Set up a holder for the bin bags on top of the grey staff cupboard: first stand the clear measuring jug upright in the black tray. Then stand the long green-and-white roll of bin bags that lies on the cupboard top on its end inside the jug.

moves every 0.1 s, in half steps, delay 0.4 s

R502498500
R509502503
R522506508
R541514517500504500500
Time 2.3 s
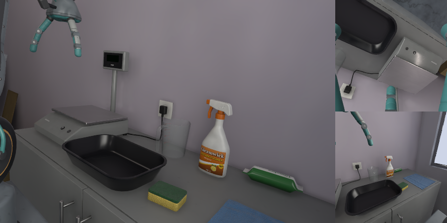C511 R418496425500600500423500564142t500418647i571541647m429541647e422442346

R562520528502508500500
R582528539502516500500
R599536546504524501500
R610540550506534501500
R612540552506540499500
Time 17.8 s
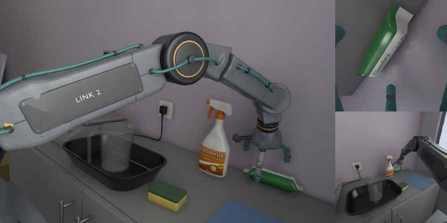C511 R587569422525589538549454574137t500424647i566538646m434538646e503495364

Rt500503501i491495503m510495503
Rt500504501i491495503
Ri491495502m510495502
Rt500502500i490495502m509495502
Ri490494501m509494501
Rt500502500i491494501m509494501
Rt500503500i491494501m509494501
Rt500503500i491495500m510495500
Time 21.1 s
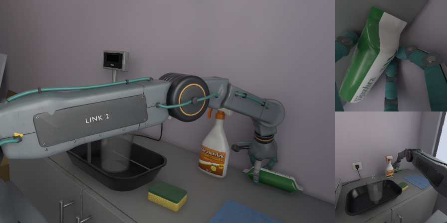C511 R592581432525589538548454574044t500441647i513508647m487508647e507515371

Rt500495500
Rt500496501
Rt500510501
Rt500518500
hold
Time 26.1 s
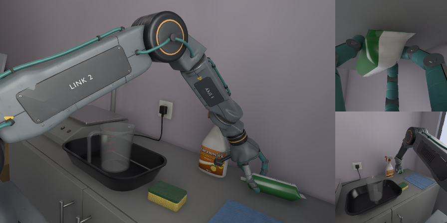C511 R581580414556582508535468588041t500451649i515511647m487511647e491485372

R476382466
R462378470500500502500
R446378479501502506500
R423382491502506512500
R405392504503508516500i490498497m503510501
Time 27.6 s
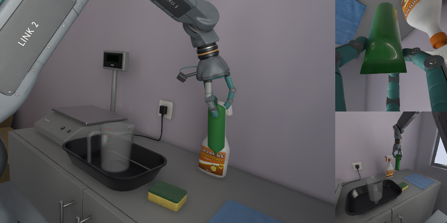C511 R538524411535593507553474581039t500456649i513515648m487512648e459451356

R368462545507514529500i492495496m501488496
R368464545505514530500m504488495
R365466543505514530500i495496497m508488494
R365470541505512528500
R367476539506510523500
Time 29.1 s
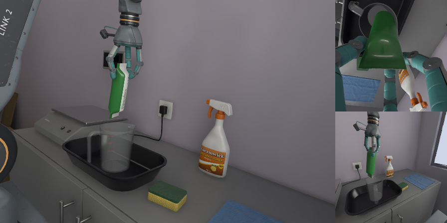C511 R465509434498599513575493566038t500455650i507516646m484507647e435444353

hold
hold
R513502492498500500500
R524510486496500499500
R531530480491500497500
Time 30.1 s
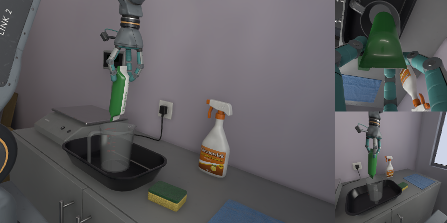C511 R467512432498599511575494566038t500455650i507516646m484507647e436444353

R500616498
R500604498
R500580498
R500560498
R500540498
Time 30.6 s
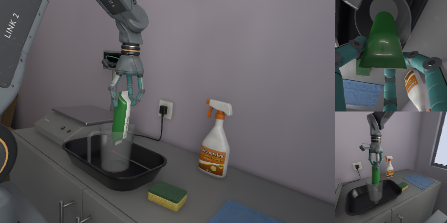C511 R469533430501600507575495566038t500455650i507516646m484507647e438446357

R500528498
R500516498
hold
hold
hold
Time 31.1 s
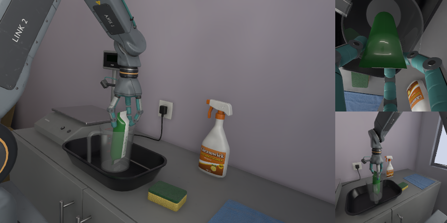C511 R469549430501600507575495566038t500455650i507516646m484507647e440448363

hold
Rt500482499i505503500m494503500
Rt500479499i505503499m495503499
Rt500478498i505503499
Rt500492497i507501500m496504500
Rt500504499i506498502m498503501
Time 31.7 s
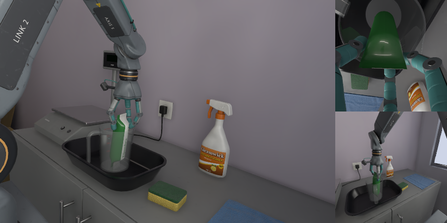C511 R469550430501600507575495566038t500455650i507516646m484507647e440449363

Rt500509500i504497502m500501501
hold
Ri500499500
hold
hold
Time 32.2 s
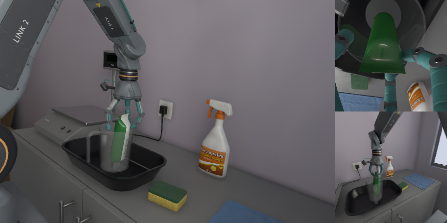C511 R469550430501600507575495566059t500436647i516517646m478512646e440449363

hold
R502500500
hold
hold
Ri500499500
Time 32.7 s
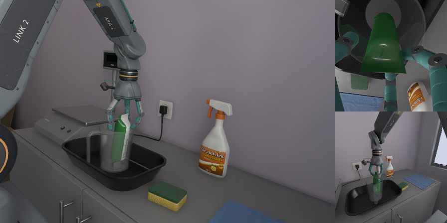C511 R469550430501600507575495566055t500441648i516516647m478511647e440449363

hold
hold
R502486498i499499499
R502470498
R502446498
R501424496
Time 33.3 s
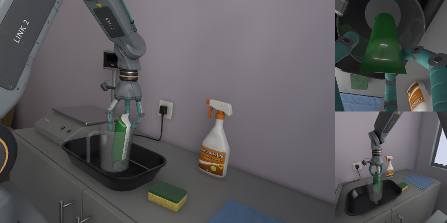C511 R469550430501600507575495566055t500441648i517516647m478511647e440449364

R501402494t500501500i501500501
R500388488t500503499i503498501m500501500
R494388479t500503499i503497501
R491400471
R489424469t500501500
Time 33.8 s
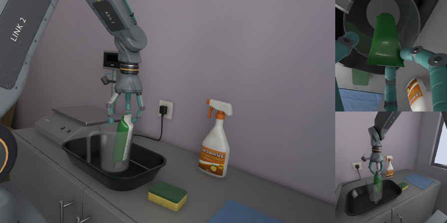C511 R469545430501600507575495566054t500442648i516515646m478511647e439447361

R489446473t500501500i501499500
R493470483
R496486490
hold
R502498498
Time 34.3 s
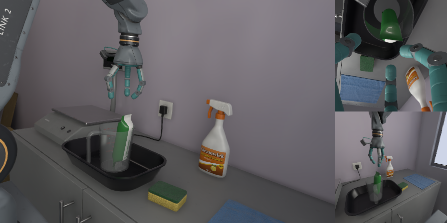C511 R468524427501600507575495566052t500445647i519512647m479512647e435444352

hold
hold
hold
hold
hold
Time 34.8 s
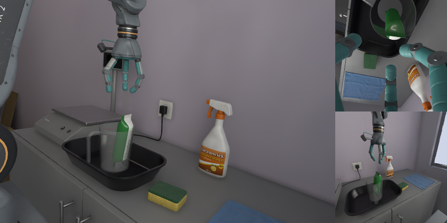C511 R467519424501600507575495566052t500445647i520511647m479512647e434443349

hold
hold
hold
hold
hold
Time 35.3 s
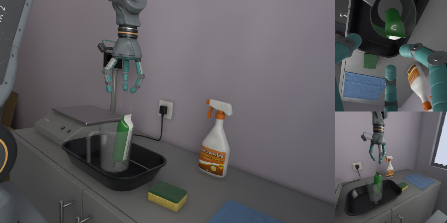C511 R467519424501600507575495566052t500445647i520511647m479512647e434443349

done
